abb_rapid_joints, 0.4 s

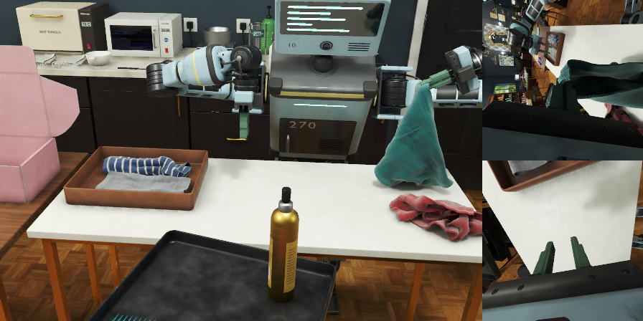R joints 144 51 -77 120 104 -104 -19, 452 -224 973, 18 0 -98, -98 0 -18, 30. L joints 143 74 -71 103 153 -80 45, 425 258 1122, 0 -89 -46, 1 46 -89, 3. Torso joints 261. Base. Camera 1700 -99 1477, -90 -10 -43, -11 99 1
T_ROB_R: MoveAbsJ [143.9,51.5,-76.8,119.7,104.1,-104.0,-19.5], vmax, fine, tool0;
T_ROB_R: g_MoveTo 30.5;
T_ROB_L: MoveAbsJ [143.3,73.6,-70.9,103.2,152.6,-79.9,45.3], vmax, fine, tool0;
T_ROB_L: g_MoveTo 3.3;
Set_torso [260.7];
Set_base [0.0,0.0,0.0];

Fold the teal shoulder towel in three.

T_ROB_R: MoveAbsJ [143.7,51.6,-76.8,119.7,103.9,-103.9,-19.5], vmax, fine, tool0;
T_ROB_L: MoveAbsJ [147.0,62.4,-67.4,97.1,148.7,-79.4,54.8], vmax, fine, tool0;
T_ROB_L: g_MoveTo 3.5;
Set_torso [261.9];
Set_base [0.0,-0.1,0.0];
